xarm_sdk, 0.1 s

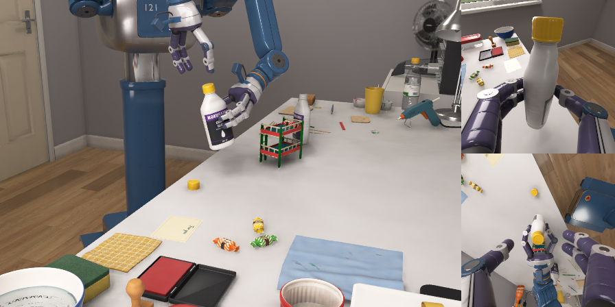R 669 -67 287, 2 25 -97, -96 -28 -9, 77, tips 0 -48 145, 12 47 147, -12 47 146. L 670 -9 155, 35 -81 -48, -93 -34 -11, 37, tips 0 32 145, 12 -21 146, -12 -23 146. Camera 1765 -480 444, -87 40 -30, 41 91 2
right.set_servo_cartesian([669.3, -67.5, 286.7, -174.6, 13.7, -72.3])
right.set_gripper_position(522)
right.move_thumb(0.0, -47.9, 145.3)
right.move_index(11.5, 46.6, 146.6)
right.move_middle(-11.5, 46.6, 146.5)
left.set_servo_cartesian([670.5, -9.2, 155.2, -167.0, -60.7, -81.4])
left.set_gripper_position(247)
left.move_thumb(0.0, 31.6, 145.3)
left.move_index(11.5, -21.4, 146.3)
left.move_middle(-11.5, -22.8, 146.3)

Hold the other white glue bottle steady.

right.set_servo_cartesian([669.3, -66.3, 287.0, -174.6, 13.7, -72.3])
right.set_gripper_position(525)
right.move_thumb(0.0, -48.2, 145.3)
right.move_index(11.5, 47.2, 146.3)
right.move_middle(-11.5, 47.0, 146.5)
left.set_servo_cartesian([670.7, -21.8, 155.8, -167.1, -60.6, -82.3])
left.set_gripper_position(149)
left.move_thumb(0.0, 6.9, 136.6)
left.move_index(11.5, -2.6, 139.5)
left.move_middle(-11.5, -3.8, 140.3)
